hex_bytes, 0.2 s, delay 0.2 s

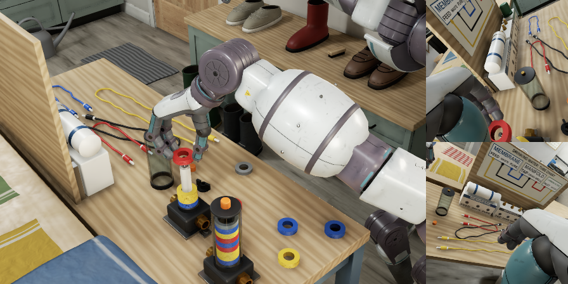R 75 515 1364, 0 100 0, -96 0 -29, 119, tips 21 -14 152, 30 130 154, 6 130 155. L -94 662 889, -1 100 -1, 92 0 -39, 35, tips 21 -28 154, 30 -84 155, 6 -84 155. Camera 859, -3 59 81, 100 5 0

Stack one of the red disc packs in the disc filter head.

7FF8008008008008000008008008008008008008008008008097FF8D3800800800D51800800800800800800800800800
